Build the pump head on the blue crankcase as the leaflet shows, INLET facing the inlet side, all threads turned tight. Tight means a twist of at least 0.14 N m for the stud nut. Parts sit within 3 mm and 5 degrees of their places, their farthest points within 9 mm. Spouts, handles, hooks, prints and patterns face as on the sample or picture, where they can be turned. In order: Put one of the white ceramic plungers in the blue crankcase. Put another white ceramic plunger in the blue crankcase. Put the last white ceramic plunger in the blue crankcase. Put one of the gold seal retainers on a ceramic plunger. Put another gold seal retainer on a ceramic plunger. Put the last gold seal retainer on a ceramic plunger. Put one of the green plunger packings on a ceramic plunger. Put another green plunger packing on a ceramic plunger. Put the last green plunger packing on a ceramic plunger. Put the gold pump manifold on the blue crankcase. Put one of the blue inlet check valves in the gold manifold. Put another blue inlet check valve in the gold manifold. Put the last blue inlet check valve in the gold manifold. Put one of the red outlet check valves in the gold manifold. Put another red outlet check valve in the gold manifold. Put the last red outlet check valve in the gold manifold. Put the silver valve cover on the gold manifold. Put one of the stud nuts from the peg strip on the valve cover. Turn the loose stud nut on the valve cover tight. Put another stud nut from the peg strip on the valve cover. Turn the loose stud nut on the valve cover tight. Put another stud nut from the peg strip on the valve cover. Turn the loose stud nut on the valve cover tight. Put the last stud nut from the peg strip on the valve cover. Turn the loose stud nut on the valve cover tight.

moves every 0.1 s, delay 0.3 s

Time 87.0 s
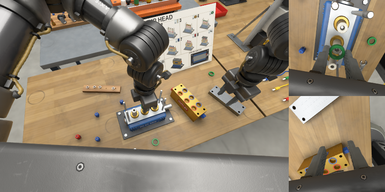C560 R581621313500600500534500406044e632526294 L499621305500600500534500406030e451525329 E503560

L500507500
L500510500
L500512500
L500511500
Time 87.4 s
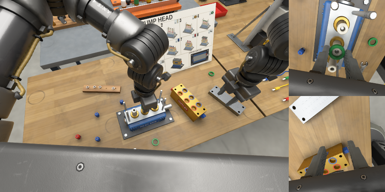C560 R581621313500600500534500406044e632526294 L499623305500600501534501406030e451526329 E503560

L500511500
L500511500
L500511500
L500511500
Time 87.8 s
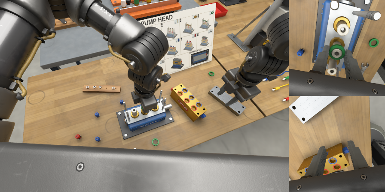C560 R581621313500600500534500406044e632526294 L499625305500600501534501406030e451528330 E503560

L500512500
L500512500
L500512500
L500511500
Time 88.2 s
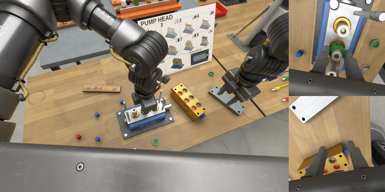C560 R581621313500600500534500406044e633526294 L499628306500600501534501406030e452530330 E503560

L500511500
L500511500
L500512500
L500512500
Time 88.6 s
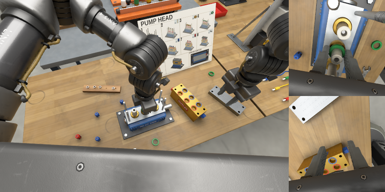C560 R581621313500600500534500406044e632526294 L499630306500600501534501406030e452533330 E503560

L500512500
L500514500
L500500501
hold
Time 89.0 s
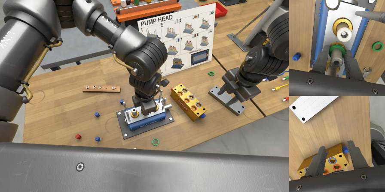C560 R581621313500600500534500406044e633526294 L499632306500600501534501406030e452534331 E503560

hold
hold
hold
hold
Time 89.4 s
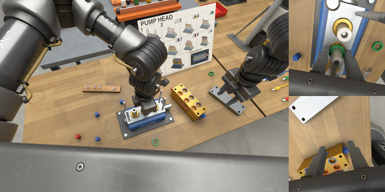C560 R581621313500600500534500406044e632526294 L499632305500600500534500406030e452534330 E503560

R501496503 L500500500500499500510
R502492507 L500500500500499500508
R504491518500500499500 L500495500
R507495530 L499488499
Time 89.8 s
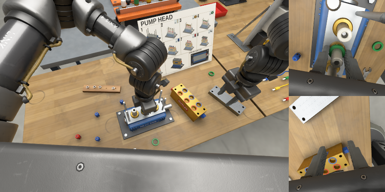C560 R581620313500600500534500406044e632526294 L499632305500600500534500406030e452534330 E503560

R511503543501500498500 L499476500
R513511551501500498500e486505516 L499466500
R515517557501500498500e481508521 L496460502
R516520559501500498500e477512524 L490459505
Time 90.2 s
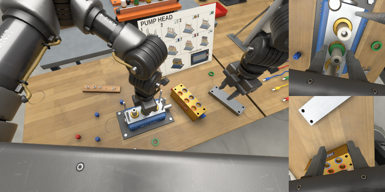C560 R582618320501600500534499406044e631524295 L499630305500600500535500406038e452533330 E503560

R515524559502500497500e475517525 L478463510
R514527557502500497500e472520526 L467467514
R513529553502499497500e469522526 L455475518
R511529546 L448483519
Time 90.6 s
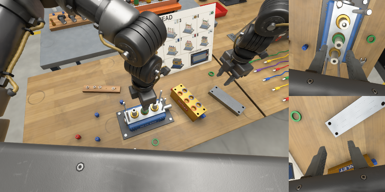C560 R588624342503600500534499406044e624528302 L497615306500600501535501406038e447520328 E503560

R510528538502500498500e475531518 L443490518
R508526529 L441495516
R505523517501500499500 L440500513e437499483
R502517508 L440504510e442495478
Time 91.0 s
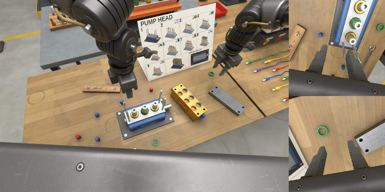C560 R594635363506600501535499406044e612536313 L481604313500600500535500406038e426512326 E503560

R501509503 L440507506e443499475
L440510503e443509474
L439513501e443517472
L441516499e446520470
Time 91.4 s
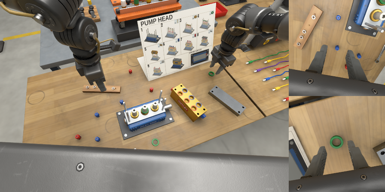C560 R596644371507600502535499406044e605546317 L456603319500600500535500406038e400511319 E503560

L447519496e454523471
L454520495e462522473
L463521495e470520477
R500500500 L471521496e477518482
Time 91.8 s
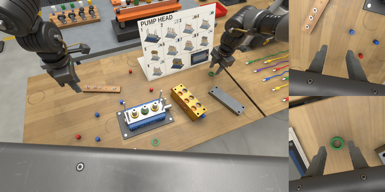C560 R596645372507600502535500406044e605546317 L432608319500600500535500406038e377517307 E503560

L482518497e486516490
L491514499e493509496
L497508499
L500503500
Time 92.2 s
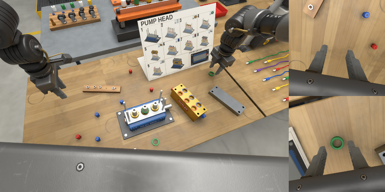C560 R596645372507600502535500406044e605546317 L416617317500600500535500406038e363525297 E503560

hold
hold
hold
R500504500
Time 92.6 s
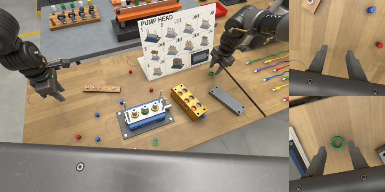C560 R596645372507600502535500406044e605546317 L413621317500600500535500406038e362528296 E503560

R500508500
R500513500
R500516499501500500500
R500515499
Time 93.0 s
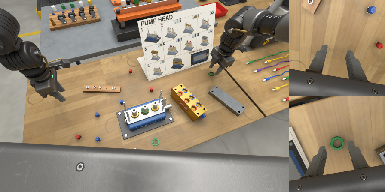C560 R596646372507600502535500406044e605547317 L413621317500600500535500406038e362528297 E503560

R500510499
R499505500
R500502500
R500500500500500499500
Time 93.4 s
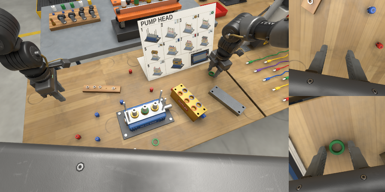C560 R596651372507600503535501406044e604551317 L413621317500600500535500406038e362528296 E503560

hold
hold
R500499500500500500460
R500500500500500500460
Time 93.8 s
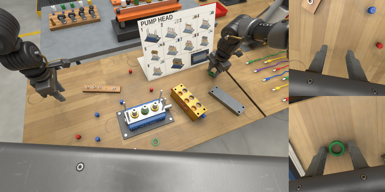C560 R596652372508600503535500406044e604552317 L413621317500600500535500406038e362528297 E503560

R500500500500500500460
hold
hold
hold
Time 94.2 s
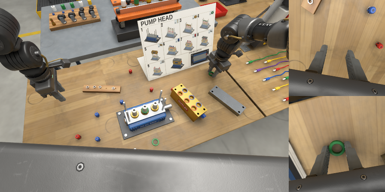C560 R596652372508600503535500406031e603552318 L413621317500600500535500406038e362528297 E503560

R500495500
R499488499
R494479496
R488474491
R478468484
R468465476
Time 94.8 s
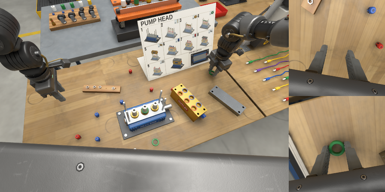C560 R595649371508600503535500406031e604550317 L413621317500600500535500406038e362528296 E503560

R461465471
R457466468499500501500e501475497
R456468468e496475499
R456470468e489471501
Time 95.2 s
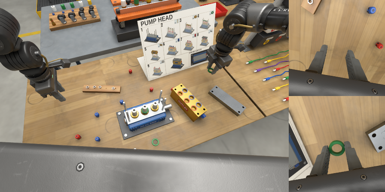C560 R586636364508600504535501406031e608541315 L413621317500600500535500406038e362528296 E503560

R455473467e483471503
R454473465e479472504
R453475465e473470504
R453476465e470472504
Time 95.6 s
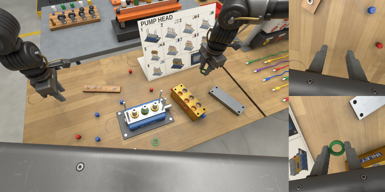C560 R568623351508600504535501406031e607531315 L413621317500600500535500406038e362528297 E503560

R452477465e467477505
R452479465e466481505
R452481465e459474502
R452483464e454473500
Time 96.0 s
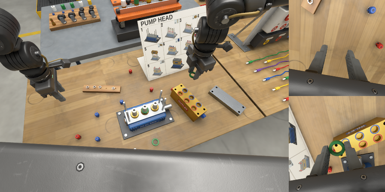C560 R549613337508600504534501406031e597519316 L413621317500600500535500406038e362528297 E503560

R450486463e452479500
R451490464
R456497468
R464505473
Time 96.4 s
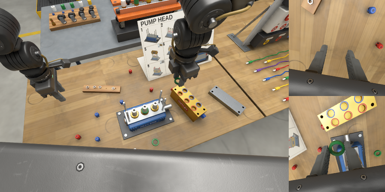C560 R530606323508600504534501406031e581509317 L413621317500600500535500406038e362528297 E503560

R475514480
R485521489
R493528496
R498531499
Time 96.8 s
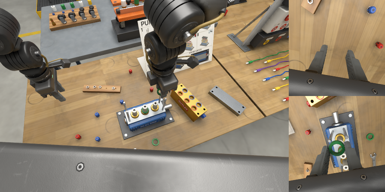C560 R513605311508600503534500406031e563507318 L413621317500600500535500406038e362528297 E503560

R500526500
R501518500e497512504
R500509499e497504501
hold
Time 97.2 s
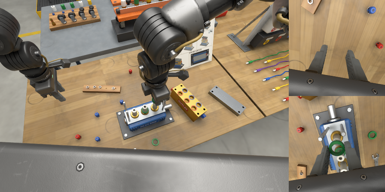C560 R510617309508600503534500406031e556515321 L413621317500600500535500406038e362528296 E503560

hold
hold
hold
R501501501
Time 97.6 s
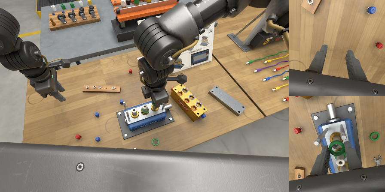C560 R510620309508600503535500406031e554518322 L413621317500600500535500406038e362528297 E503560

R501503502
R501505502
R501505501
R501506500
R500506499
